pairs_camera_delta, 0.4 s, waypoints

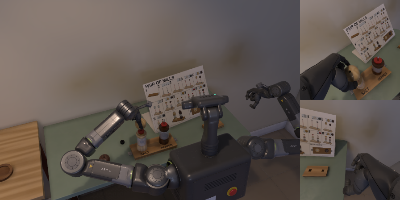R 556 20 1528, -37 74 56, -6 -62 78, 29, tips 16 17 107, 16 77 107, 6 43 74, -10 40 66, -21 40 59. L -49 114 1373, 30 71 63, 17 62 -77, 34, tips 15 -13 124, 15 -78 125, 6 -45 62, -10 -42 56, -22 -41 51. Base. Camera 1164, -2 -78 -63

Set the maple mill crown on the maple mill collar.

R: position x=+0 y=+0 z=+0 thumb thumb_x=+0 thumb_y=+0 thumb_z=+0 index index_x=+0 index_y=+0 index_z=+0 middle middle_x=+0 middle_y=+0 middle_z=-1 ring ring_x=+0 ring_y=+0 ring_z=+0 little little_x=+0 little_y=+0 little_z=+0 | L: position x=+0 y=+8 z=+6 grip=-15 thumb thumb_x=+1 thumb_y=-14 thumb_z=-2 index index_x=+1 index_y=+12 index_z=-1 middle middle_x=+0 middle_y=+0 middle_z=+0 ring ring_x=+0 ring_y=+0 ring_z=+0 little little_x=+0 little_y=+0 little_z=+0 | base forward=+0 left=+0 turn_left=+0.0
